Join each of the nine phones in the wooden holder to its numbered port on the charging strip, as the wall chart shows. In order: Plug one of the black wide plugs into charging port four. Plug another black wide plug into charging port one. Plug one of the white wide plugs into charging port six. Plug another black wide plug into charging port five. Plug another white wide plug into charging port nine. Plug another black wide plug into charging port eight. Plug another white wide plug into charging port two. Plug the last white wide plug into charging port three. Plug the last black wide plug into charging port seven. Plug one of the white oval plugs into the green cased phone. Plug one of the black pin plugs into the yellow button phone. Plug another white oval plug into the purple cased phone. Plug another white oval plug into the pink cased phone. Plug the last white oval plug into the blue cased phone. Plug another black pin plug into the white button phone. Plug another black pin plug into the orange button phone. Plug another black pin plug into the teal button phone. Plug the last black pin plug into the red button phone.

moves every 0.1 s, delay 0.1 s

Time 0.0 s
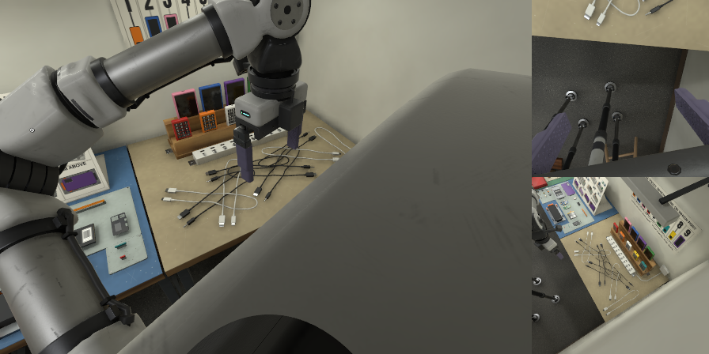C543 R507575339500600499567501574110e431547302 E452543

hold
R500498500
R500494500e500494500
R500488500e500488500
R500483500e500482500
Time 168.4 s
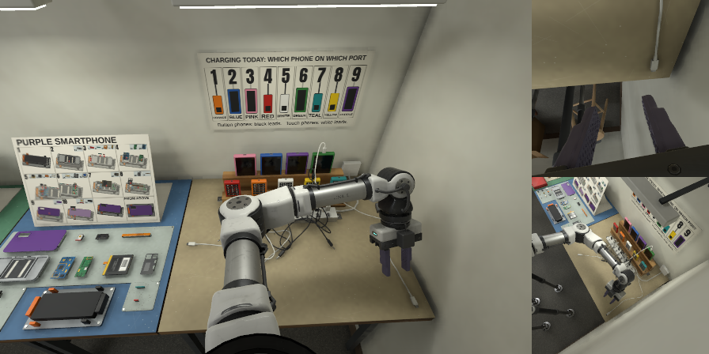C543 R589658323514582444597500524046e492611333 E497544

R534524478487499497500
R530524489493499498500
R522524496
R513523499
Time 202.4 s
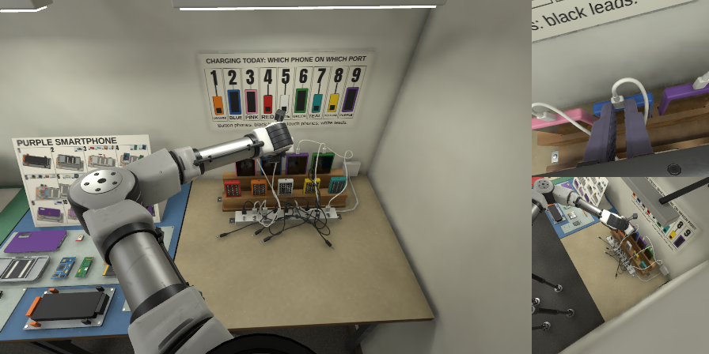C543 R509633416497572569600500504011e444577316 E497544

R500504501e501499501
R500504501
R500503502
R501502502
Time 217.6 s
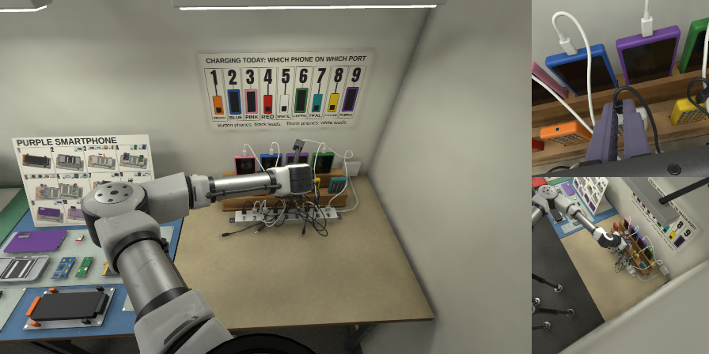C543 R521642401497564576600500504008e444585317 E497544

R500505498
R500504500
R500504501
R500504502
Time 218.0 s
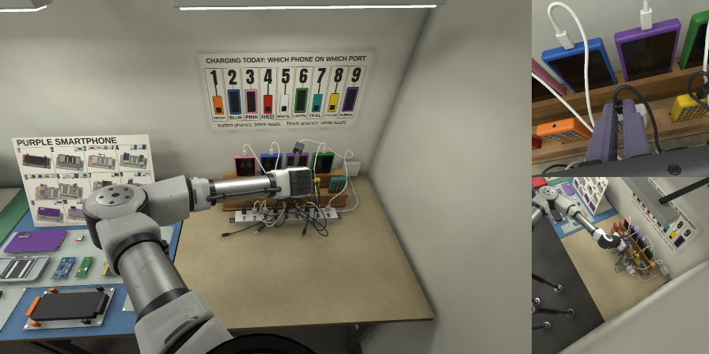C543 R521644401497564576600500504008e444587316 E497544

R501503503
R501502503
R500503501
R500504500
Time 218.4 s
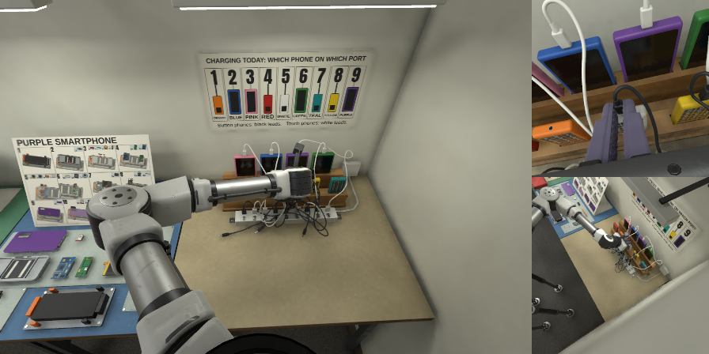C543 R521646402497564576600500504008e445588317 E497544

R500504499
R500505499
R499507500
R499508500
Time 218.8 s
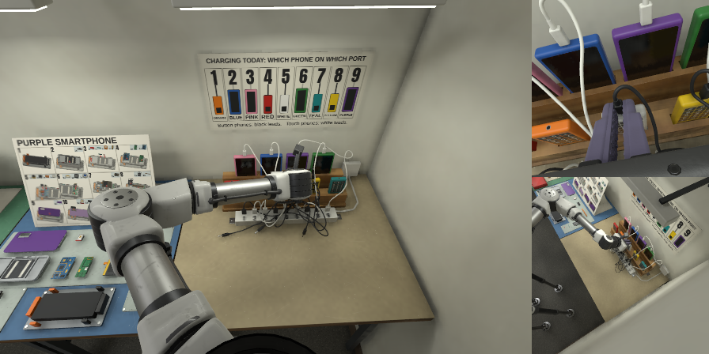C543 R521647402497564577600500504008e445589317 E497544

R500507499e501501500
R500508499e501500501
R499510500e501502500
R499510500e501503500
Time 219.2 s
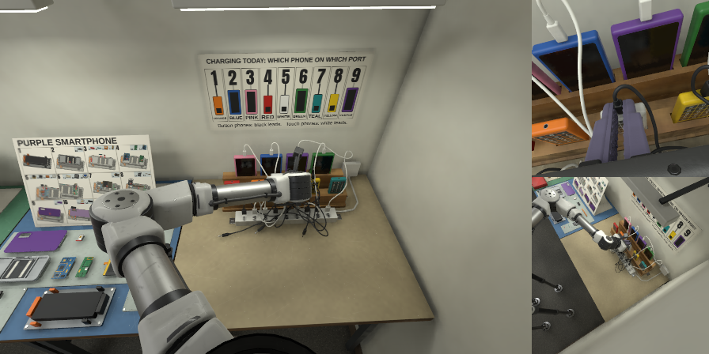C543 R521648402497563577600500504008e445590317 E497544

Re501502500
hold
hold
R500501501500500500500
hold
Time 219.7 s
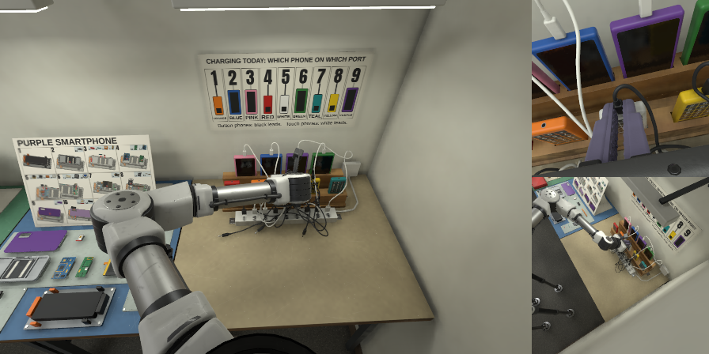C543 R521649402497563577600500504008e445590317 E497544

hold
hold
hold
R500500500
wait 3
R500501500500500500515
R500503500499500500511
R499505500
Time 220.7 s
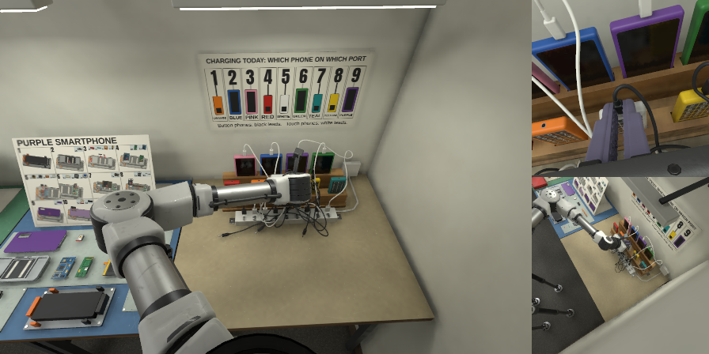C543 R521649402497563577600500504008e445590317 E497544

R499506500
hold
hold
hold
hold
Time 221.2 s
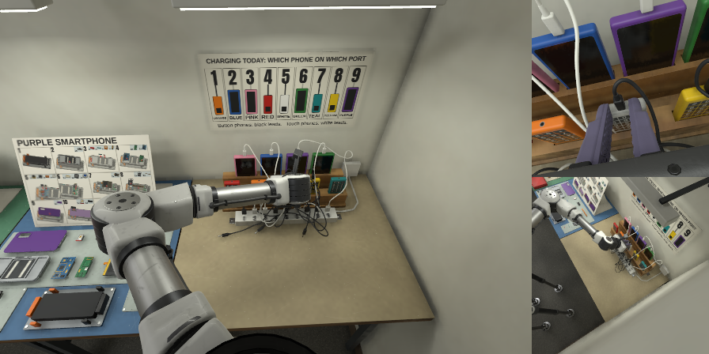C543 R521650401497564577600500504019e445591317 E497544

R501501500
hold
R501500500
R500499501
R500498500
R500496497
R500494493500500500505
R499490488498501500500
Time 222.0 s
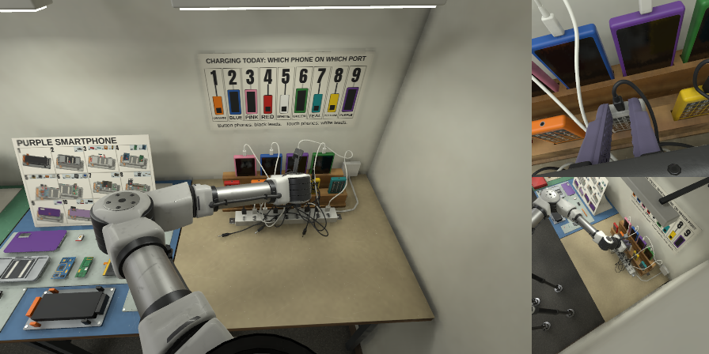C543 R521649401497564577600500504019e445590316 E497544

R497487484496504500510e489483492
R492486480491509500500
R487487479486515501520
R480491479481521503500
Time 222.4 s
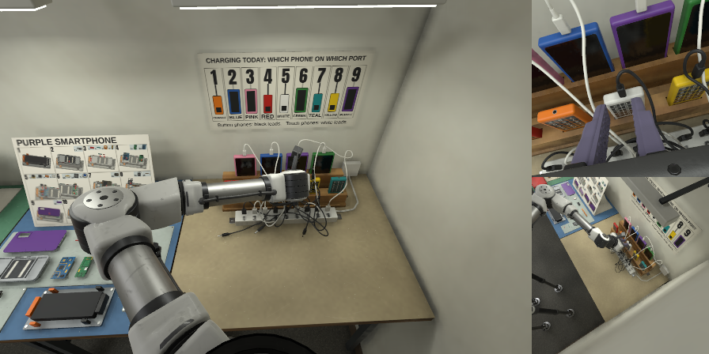C543 R519643393503571570600500495036e437580310 E497544

R475495480476525505504
R472498482474527508500
R471499483474528510500
R469503482475529513500
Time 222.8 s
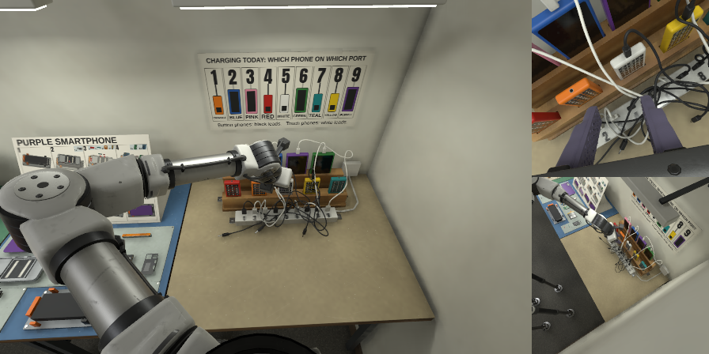C543 R510642386515589544593502464043e434566304 E497544

R468505481476529515500
R464510481478529518500
R461516481480529520500
R457523482483528523500e515496516
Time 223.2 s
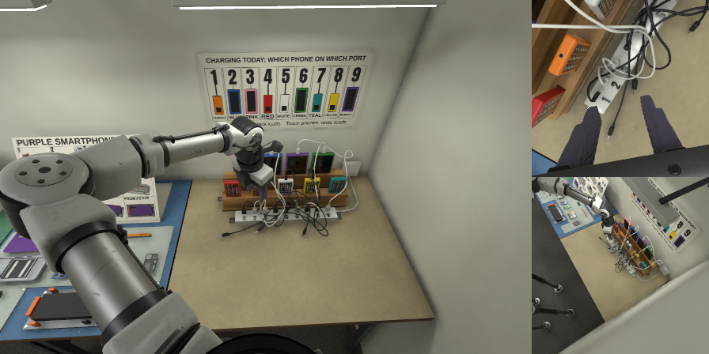C543 R496644378505600507570501429043e437562307 E497544

R455528483485527524500e516496516
R459531486489524522500e514500514
R466534489492519519500e511506512
R477537492495513513500e508514511
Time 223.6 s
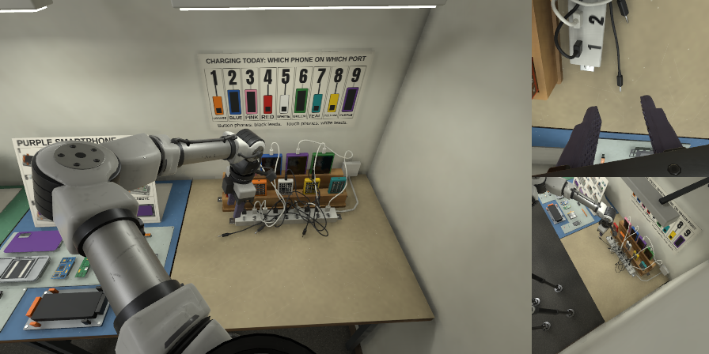C543 R476657370470595489535500406043e443562314 E497544

R487538496498508508500e506519510
R494535499e505519508
R498530500500501501500
R500522500
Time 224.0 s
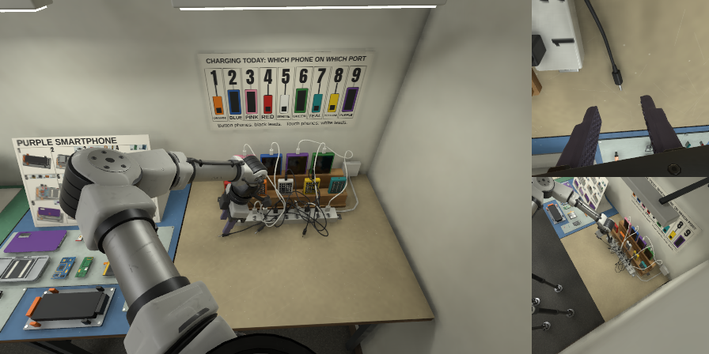C543 R471670369459591490525500403043e445568317 E497544

R500514500
R500507500
hold
hold
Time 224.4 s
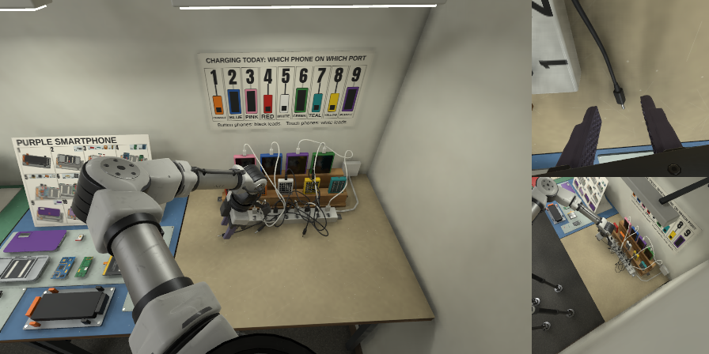C543 R471677369459591490525500403043e446573318 E497544

R500500500500500500477
R500501500
R500503499
R500504499
R500504499
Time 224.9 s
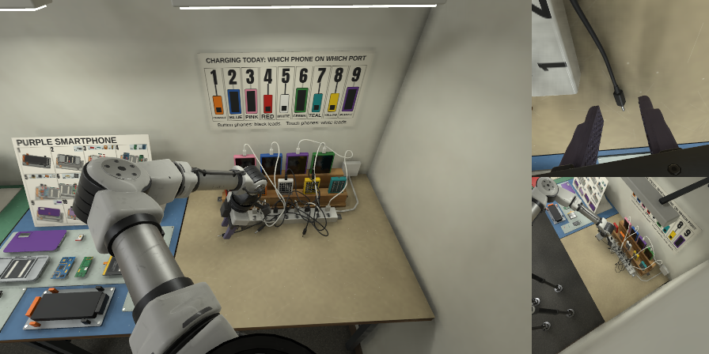C543 R471678368459591490525500403024e446574318 E497544

R500505500
R500505500
R500506500
R500506500
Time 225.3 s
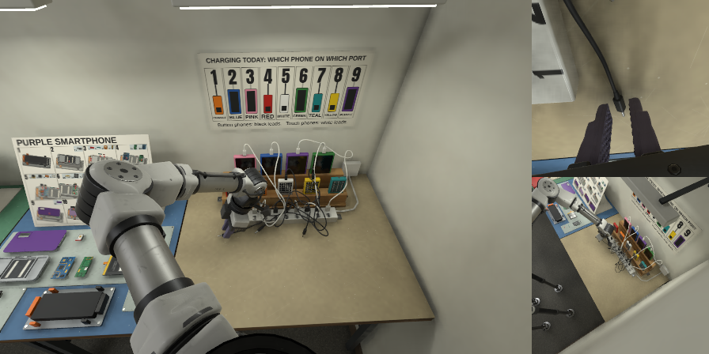C543 R471680368459591490525500403020e446575318 E497544

R500506500
R500505500
hold
hold
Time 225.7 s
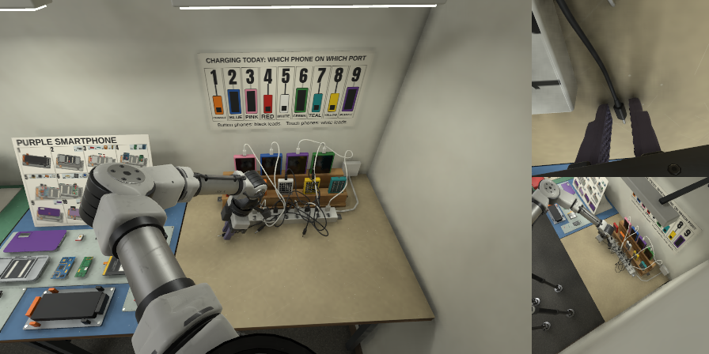C543 R471682368459591490525500403020e446577319 E497544

hold
R500501500500500500480
hold
hold
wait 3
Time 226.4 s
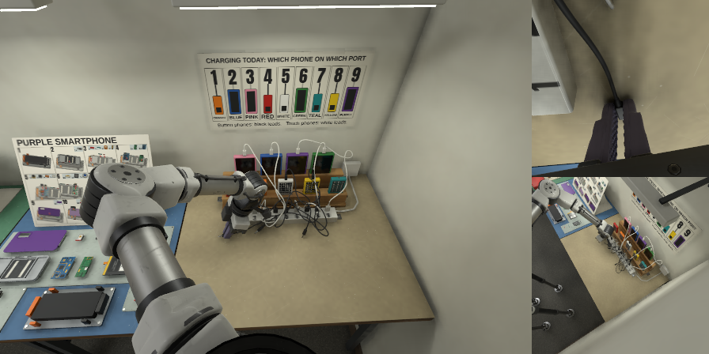C543 R471682368459591490525500403008e446577319 E497544

hold
hold
R500497500
R500492500
R501484500501499499500e497487497
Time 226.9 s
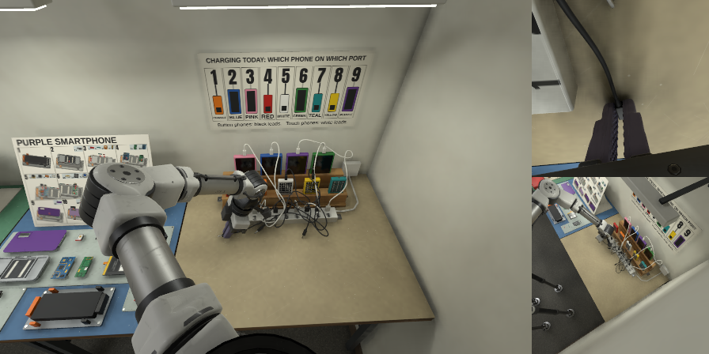C543 R471681368459591490525500403008e446576319 E497544

R503475501501497497500e495482494
R506465503502494493500e490480489
R509458505503490488500e485479483
R513451508506485483500
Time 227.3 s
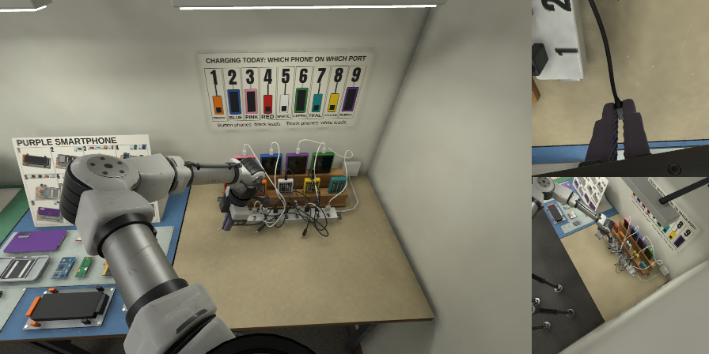C543 R473670369466594490531501405008e444570316 E497544

R516448511509481480500
R517451513512479478500e475489469
R518458514514478477500e476494469
R518467516516477477500e477501469
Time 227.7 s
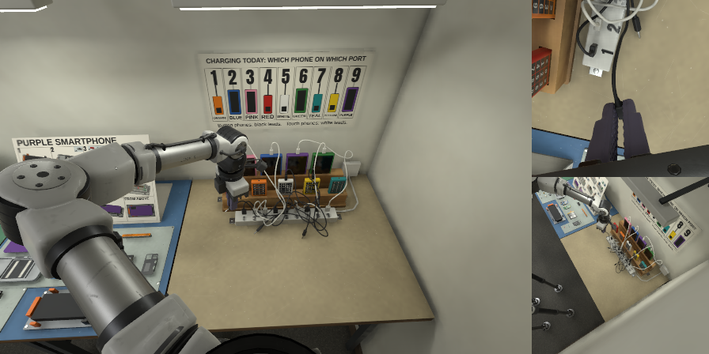C543 R481647375501600502560501420008e432563302 E497544

R518474518519476479500
R517480519521476481500
R515483519523476483500
R515487520525476485500
